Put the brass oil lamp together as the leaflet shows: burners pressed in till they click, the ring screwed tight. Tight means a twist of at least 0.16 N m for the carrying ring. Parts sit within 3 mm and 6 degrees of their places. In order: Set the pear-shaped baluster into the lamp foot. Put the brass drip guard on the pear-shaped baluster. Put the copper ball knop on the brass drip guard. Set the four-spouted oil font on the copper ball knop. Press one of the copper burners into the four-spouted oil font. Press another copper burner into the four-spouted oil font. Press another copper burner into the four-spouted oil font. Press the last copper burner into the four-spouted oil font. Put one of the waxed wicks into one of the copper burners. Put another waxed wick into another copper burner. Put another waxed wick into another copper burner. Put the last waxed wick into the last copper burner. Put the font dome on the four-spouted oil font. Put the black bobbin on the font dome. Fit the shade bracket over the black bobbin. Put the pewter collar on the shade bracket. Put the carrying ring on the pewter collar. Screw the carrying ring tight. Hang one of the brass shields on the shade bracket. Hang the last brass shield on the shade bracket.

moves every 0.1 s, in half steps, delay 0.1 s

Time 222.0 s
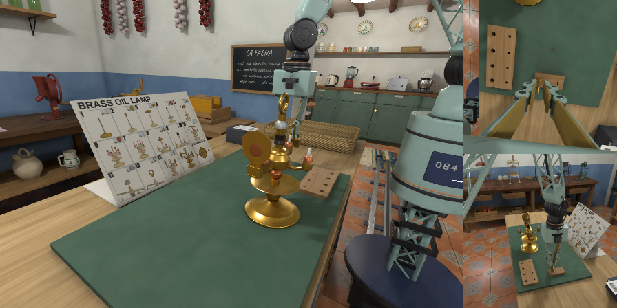C520 R550560446500600500416500554018e603369450

R500514500
hold
hold
R500500500500502500482
R500500500
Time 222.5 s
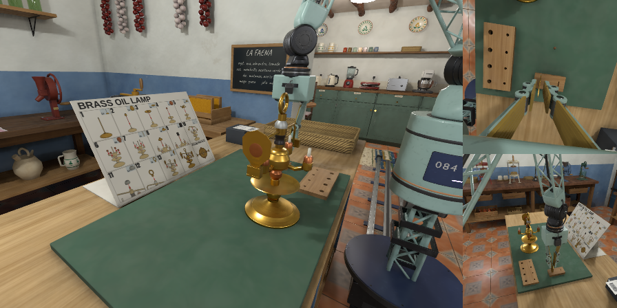C520 R550562446500600500416500554018e600371450

hold
hold
hold
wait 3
R500488500
R500474500
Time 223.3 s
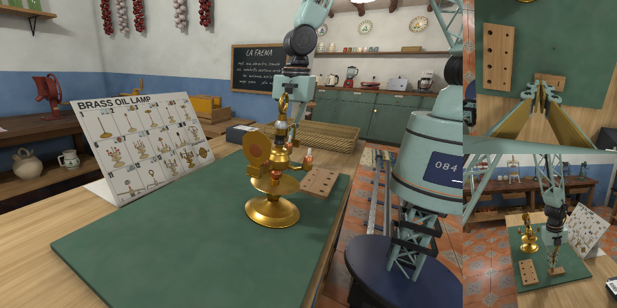C520 R550562446500600500416500555001e600371450

R500460500
R498452498500498500500
R499444494500494500500
R498438484500486500500
R495442465500466498500
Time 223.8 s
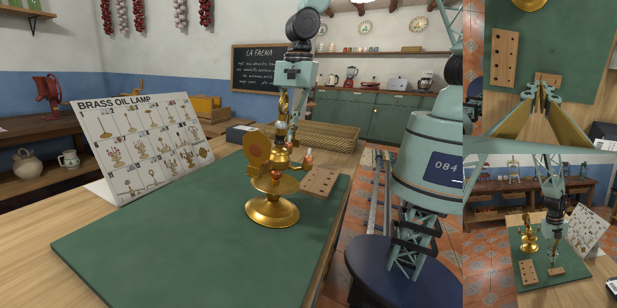C520 R550550445499600500415500552001e608364450

R491448446500450498500
R490454438500442498500
R491454436500440500500
R491454436498440500500
R488456438498442500500
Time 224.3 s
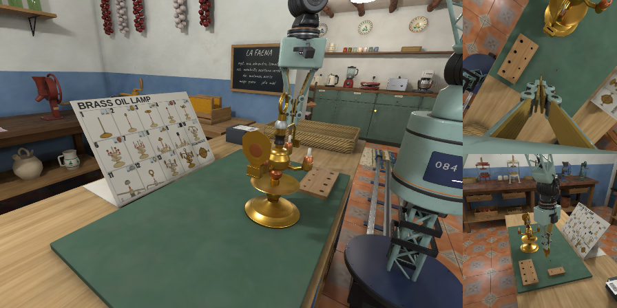C520 R548536431500600501400500507001e617358443

R488454438498442500500
R490454438498442500500
R491456436498440500500
R490456438498440500500
R490456438498442498500
